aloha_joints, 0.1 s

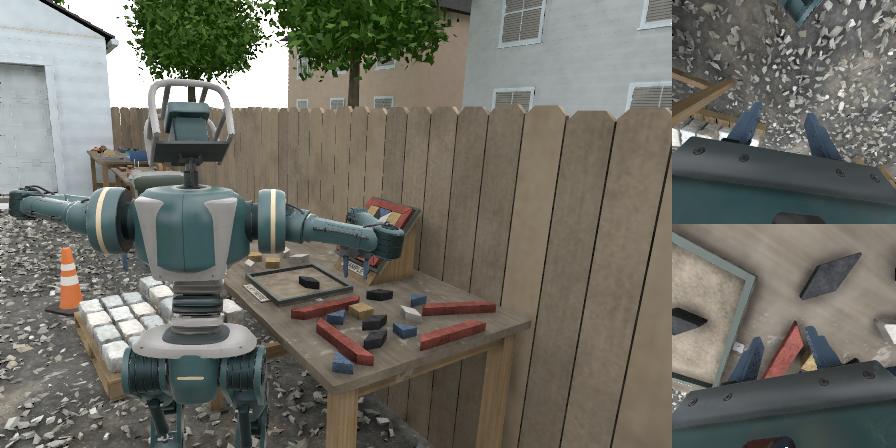R joints 108 112 -109 120 -96 91 34, 261 -496 96, 1 1 -100, -42 -91 -1, 58. L joints 97 64 -105 119 -91 81 -90, 391 267 95, 0 -1 -100, -58 81 -1, 59. Torso joints 379. Base. Camera -1194 -224 623, 96 -13 -23, -13 -99 3
[1.697, 1.115, -1.825, 2.073, -1.581, 1.414, -1.571, 0.53, 1.879, 1.948, -1.894, 2.086, -1.681, 1.588, 0.593, 0.53, 0.379, 0.000, 0.000, 0.000]

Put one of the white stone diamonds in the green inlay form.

[1.697, 1.115, -1.825, 2.074, -1.582, 1.413, -1.569, 0.53, 1.879, 1.947, -1.894, 2.085, -1.682, 1.588, 0.593, 0.53, 0.379, 0.019, 0.012, -0.123]
